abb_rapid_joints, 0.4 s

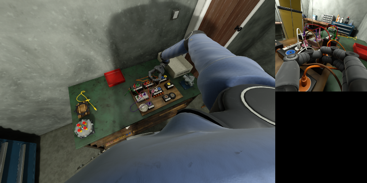R joints 72 38 -140 47 -40 100 74, 660 -420 910, -46 86 -23, 86 50 12, 0, tips 0 -9 159, 15 7 158, -15 14 161. Torso joints 942. Base. Head -24 58. Camera 114 -32 1743, 49 -21 -85, -40 -92 0
MoveAbsJ [72.2,37.7,-139.9,47.4,-40.2,99.8,73.9], vmax, fine, tool0;
g_MoveTo 0.0;
Set_thumb [0.0,-8.6,159.1];
Set_index [15.2,7.1,158.5];
Set_middle [-15.2,13.7,161.2];
Set_torso [942.1];
Set_base [0.0,0.0,0.0];
Set_head [-23.6,58.0];

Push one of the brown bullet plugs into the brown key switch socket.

MoveAbsJ [70.9,37.4,-139.5,45.9,-36.0,100.2,77.4], vmax, fine, tool0;
Set_thumb [0.0,7.4,147.1];
Set_index [15.2,-2.9,152.5];
Set_middle [-15.2,-2.3,152.2];
Set_torso [940.9];
Set_base [0.1,0.0,0.0];
